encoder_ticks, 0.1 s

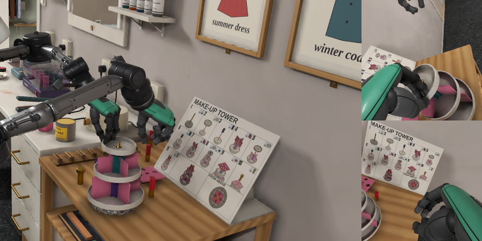R joints 145 78 -114 106 -78 64 -152, 536 -299 1031, -2 30 -95, 99 10 1, 14, tips 15 32 125, 24 61 125, 6 61 125, -10 40 66, -21 39 59. L joints 113 32 -92 115 70 -55 43, 481 -74 943, 9 -7 -99, -66 74 -12, 0, tips 15 -40 124, 24 -53 125, 6 -52 125, -10 -43 56, -22 -42 51. Torso joints 169. Base. Camera 171 -1254 1432, 40 86 -32, 92 -38 11
3695,2941,751,3257,1163,2772,315,14,15,32,125,24,61,125,6,61,125,-10,40,66,-21,39,59,3335,2409,1000,3351,2844,1419,2541,0,15,-40,124,24,-53,125,6,-52,125,-10,-43,56,-22,-42,51,169,0,0,2048

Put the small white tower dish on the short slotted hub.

3695,2941,751,3257,1163,2772,315,14,15,33,124,24,61,125,6,61,125,-10,40,66,-21,39,59,3334,2405,1000,3348,2843,1419,2542,0,17,-55,118,22,-47,123,5,-45,121,-10,-43,56,-21,-41,51,169,0,0,2048
